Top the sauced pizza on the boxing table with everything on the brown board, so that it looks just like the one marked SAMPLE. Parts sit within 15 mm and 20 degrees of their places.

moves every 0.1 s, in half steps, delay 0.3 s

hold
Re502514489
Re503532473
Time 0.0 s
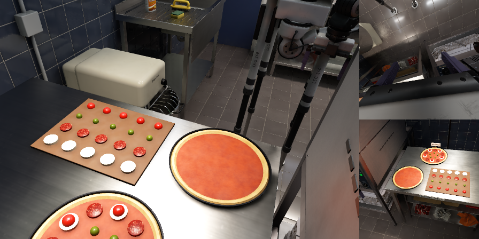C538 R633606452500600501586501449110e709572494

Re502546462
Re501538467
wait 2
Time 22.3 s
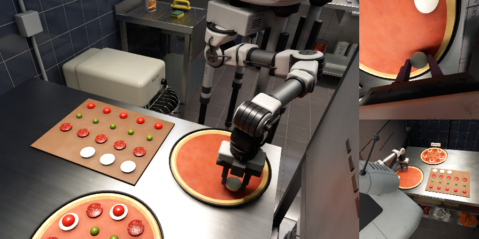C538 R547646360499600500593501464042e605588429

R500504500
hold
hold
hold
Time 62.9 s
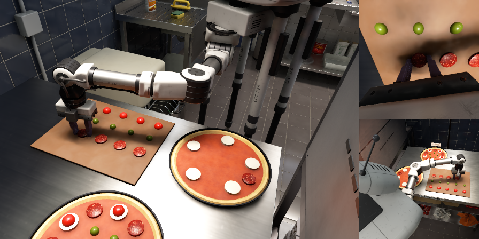C538 R429651412500600500599500483038e518599413

R593476488
R608486486
R615494486
R615498486
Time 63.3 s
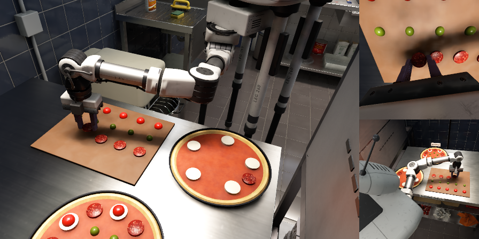C538 R436643412500600500599500483038e524597412

R617500487
R617500487
R617500487
R615500486e612492520
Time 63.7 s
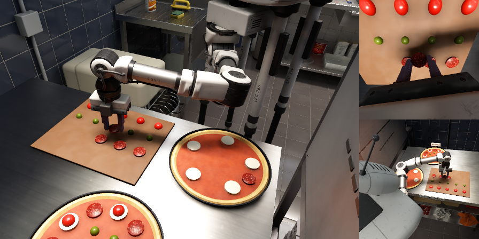C538 R459642409499600500599501483038e546597408

R618500485
R618500485
R617502487501500498500
R615502486
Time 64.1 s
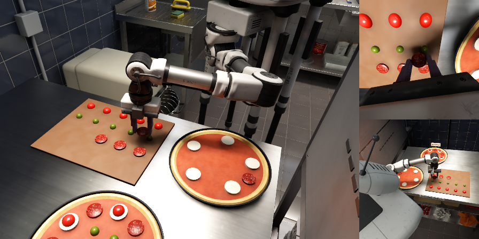C538 R483642406499600500599501483038e569598410

R615500486
R617500487
R617500487
R617500487
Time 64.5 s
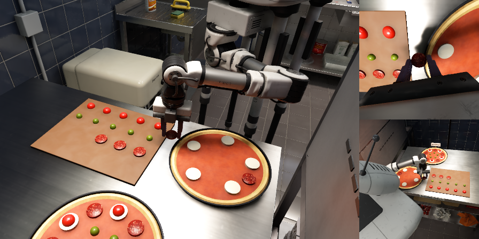C538 R506642404499600500599501483038e591599418

R615502486
R615502486
R615504486
R614506488
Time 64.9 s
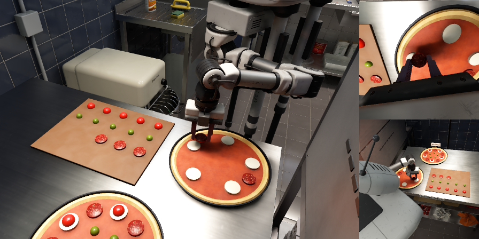C538 R530642401499600500599501483038e610602430

R599510489
R580514491
R552516494e521502536
R529514496e515490520
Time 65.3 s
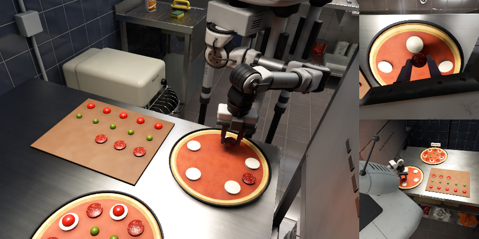C538 R553643398499600500599501483038e624606445

R511508498e507488507
hold
hold
hold
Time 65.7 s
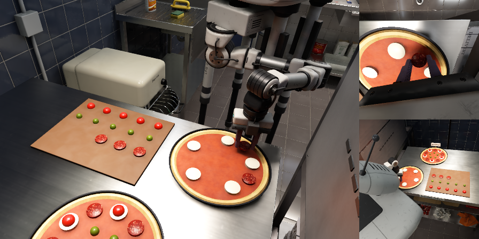C538 R562646397499600500599501483038e629607454

hold
R500514500
R500526500e498528499
R500526500e498532499
R500514500500500500509e498520499
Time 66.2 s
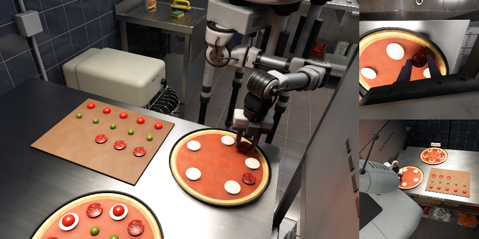C538 R562646397499600500599501483038e630607454

R500504500
hold
hold
hold
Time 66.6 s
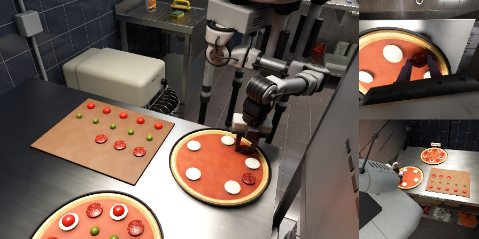C538 R562650397499600500599501483038e629611454

hold
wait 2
R500480500e503472499
R494462501500500500506
R467456502e488432482
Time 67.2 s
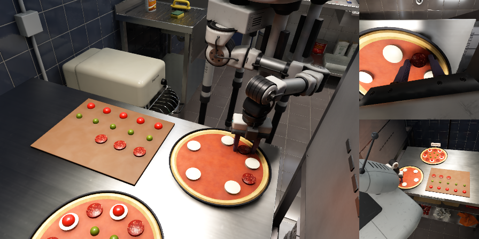C538 R562650397499600500599501483047e629612454

R435464504e475412469
R409476506e459410453
R395486509e448444438
R388492509e439466430
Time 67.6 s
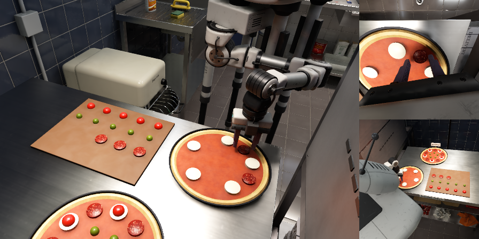C538 R560644397499600500599501483048e629604453

R385496510e434480427
R386498508
R386500508
R388500509
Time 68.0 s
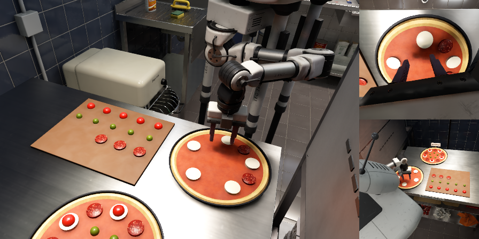C538 R540641399500600500599500483053e619591441

R388500509
R388500509
R386500508
R388500509
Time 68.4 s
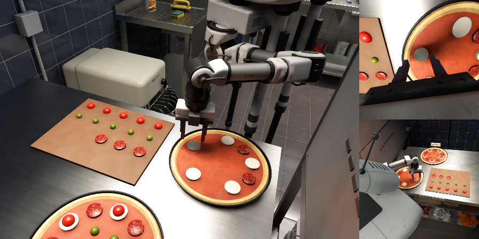C538 R517641401500600500599500483053e603588427

R388500509
R388498509
R388500509
R388502509
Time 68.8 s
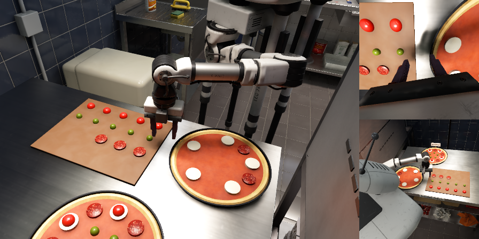C538 R495641402500600501599500483053e583586416

R388504509
R388508509
R392514510
R409520506
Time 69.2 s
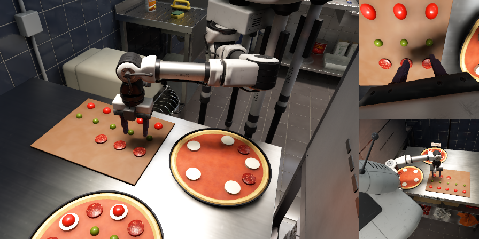C538 R472641404501600501599500483053e561585411

R430524504
R458524501
R480520501
R496512499
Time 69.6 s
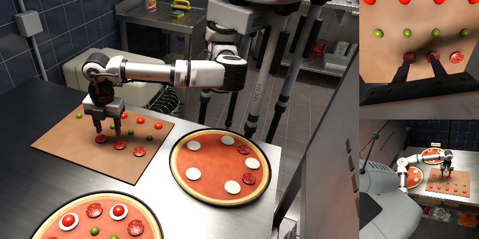C538 R453643406501600501599499483053e540587410

hold
hold
hold
hold
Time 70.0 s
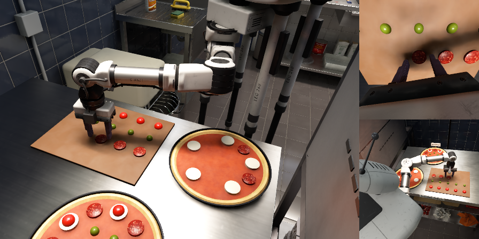C538 R445647406500600500599500483053e535589410

R500512500
R500524500
R500522500
R498510499
hold
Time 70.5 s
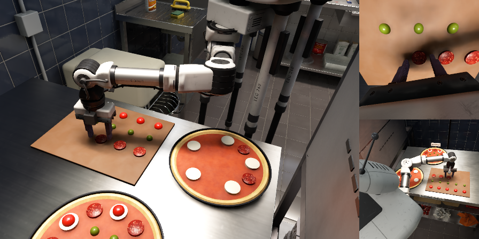C538 R445649406500600500599500483053e535589410

R500502500
R500502500499500502485
hold
R501500498500500500500
hold
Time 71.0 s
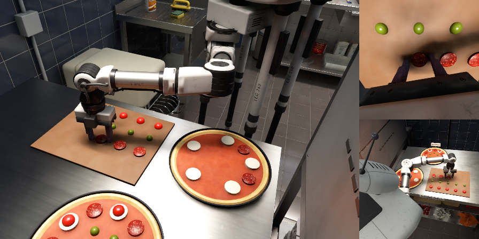C538 R445651406500600500599500483053e535591410

hold
hold
hold
hold
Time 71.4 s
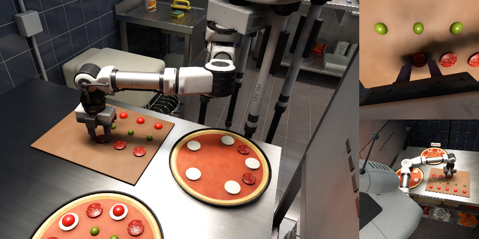C538 R445651406500600500599500483039e535591410

R500480500
R504462498
R526456486
R555466472
R582476456
R596484451
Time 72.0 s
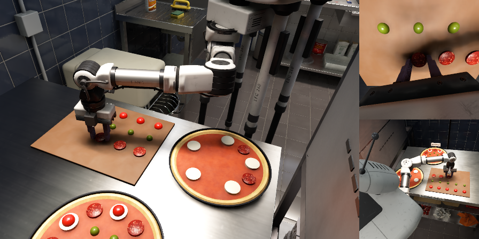C538 R445649406500600500599500483038e535589410

R601492447
R602496445
R602500445
R602500445
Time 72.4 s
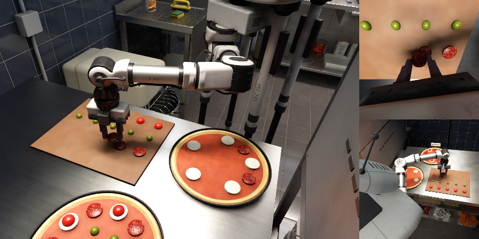C538 R460642398500600500599500483038e549587409

R601500447
R602500445
R603500447
R602500445
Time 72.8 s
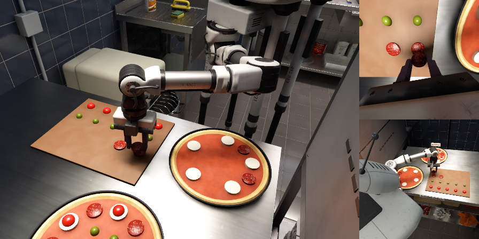C538 R480642387499600500599501483038e567587411

R601502447
R601504447
R602506448
R599506449
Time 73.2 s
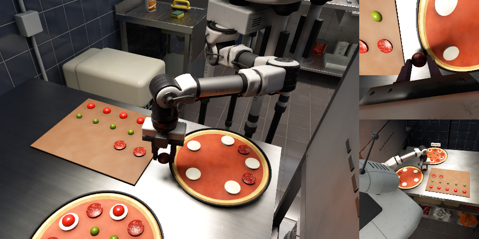C538 R501642376499600500599501483038e582588415

R586512454
R568514464
R542516477
R522514488
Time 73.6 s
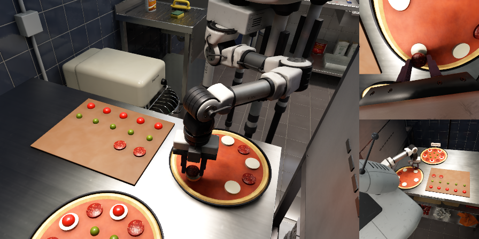C538 R521643366499600500599501483038e593590420

hold
hold
hold
R500514500
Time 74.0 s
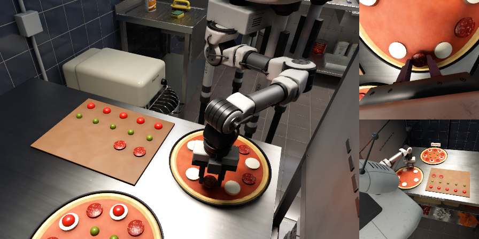C538 R531646361499600500599501483038e597592422

R500526500
R500526500
R498514499500500500509
hold
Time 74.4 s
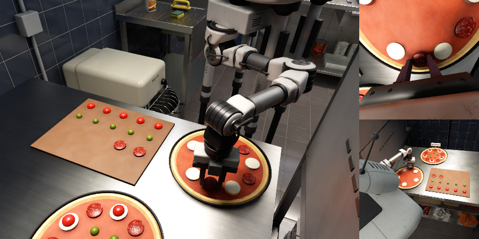C538 R531648361500600500599500483038e597593422

hold
hold
hold
hold
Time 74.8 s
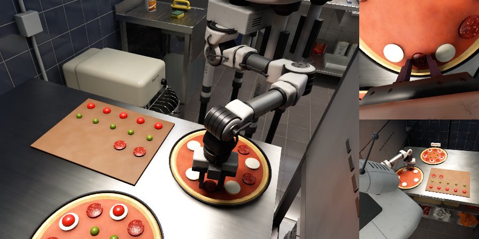C538 R531650360500600500599500483046e598595421

R500482500
R496462502500502500506
R476454515
R448464530500506500500
R423476542500508500500
R412486549500508500500
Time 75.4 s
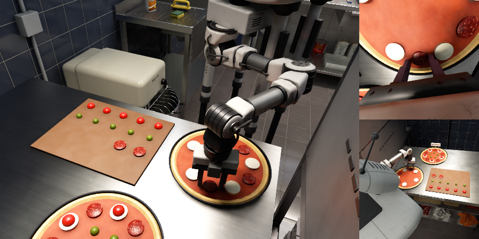C538 R531647361500600500599500483047e597593422

R407492553500506500500
R407496553500506500500
R405498552500506500500
R405500552500508500500
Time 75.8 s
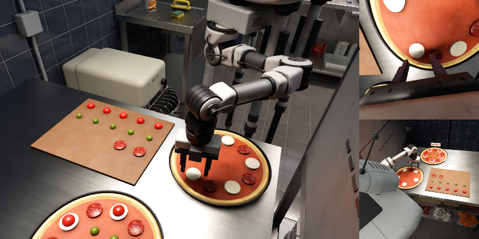C538 R518641368500600500598500478053e592589419

R404500553500508500500
R405500555502506501500
R407502553502506501500
R407506553500506500500
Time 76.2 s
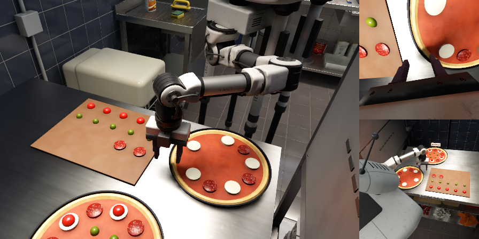C538 R499641379500600500597500474053e581588415

R405510552500508500500
R408514551500508500500
R423520542501508503500
R442524533499506502500
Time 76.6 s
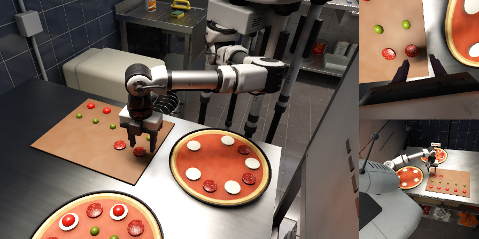C538 R480641389500600500595500470053e567587411

R466524518500504500500
R484518509
R496510502
hold
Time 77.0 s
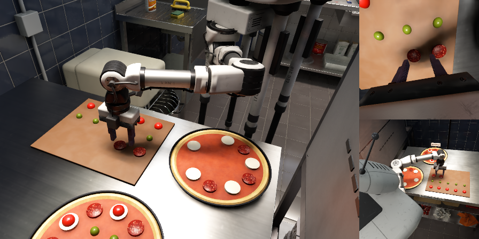C538 R464645398500600500594500465053e553589409

hold
hold
R498514499
R498524499
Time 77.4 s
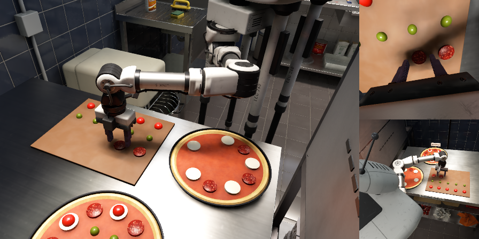C538 R462647399500600500593500464053e551590409

R500522500
R501512498
hold
hold
hold
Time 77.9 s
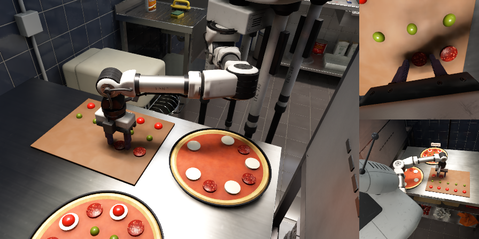C538 R462651399500600500593500464053e551592408

R499500502500500500485
hold
hold
hold
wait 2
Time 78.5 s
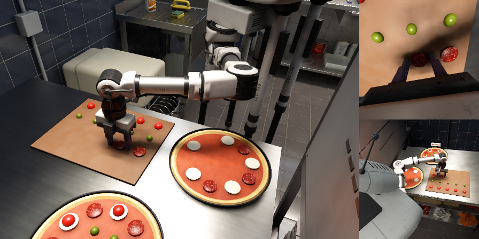C538 R462651399500600500593500464053e551592408

hold
R500500500500500500497
R500500500500500500496
R500500500500500500490
hold
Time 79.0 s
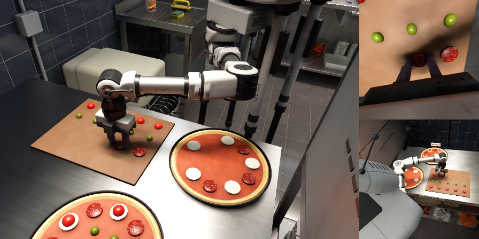C538 R462651399500600500593500464038e551592408

R500498500
R500480500500500500503
R506462502
R531458504
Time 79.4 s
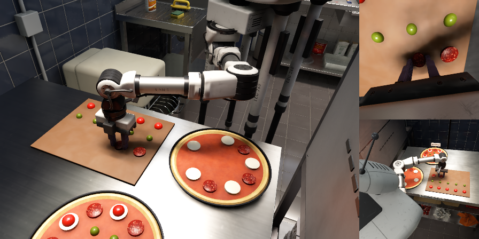C538 R462651399500600500593500464032e551592408

R563466506
R591476508
R606486511
R611494514
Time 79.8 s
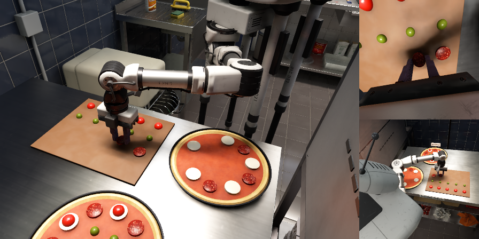C538 R465645400500600500593500464036e553589409

R614498514
R614500514
R614500514e606498547
R614502514
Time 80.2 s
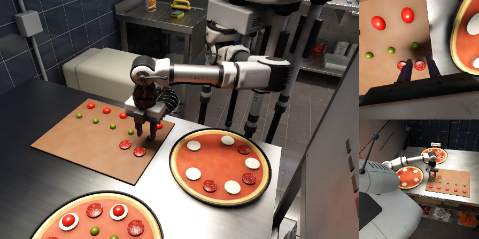C538 R486642402500600500593500464036e573587412

R615504512
R614506514
R609508513
R596510511
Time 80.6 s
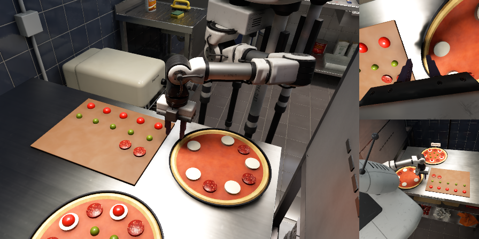C538 R509642405499600500593500464036e595587422

R575514507
R547516505
R525514502
R509508501
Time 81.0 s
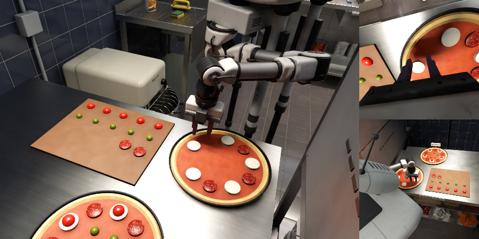C538 R530643408499600500593501464036e614591435

hold
hold
R500500500
hold
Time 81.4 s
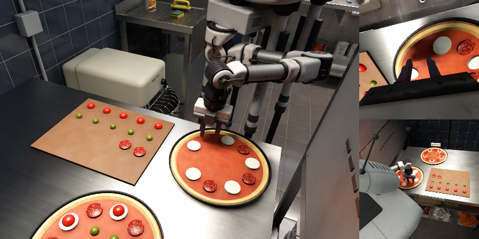C538 R534646408500600500593500464036e619593440

R493494500500494500517
R478484497500482500500
R455476496500472500500
R431478492500466500500
R410484490500466500500
R395490487500468500500
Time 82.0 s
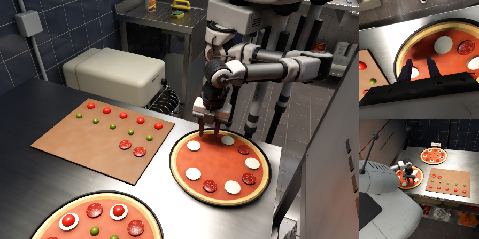C538 R533644408500600500595500469036e617591439

R388494487499468502500
R388496487499468502500
R388498487499468502500
R388500487500468500500
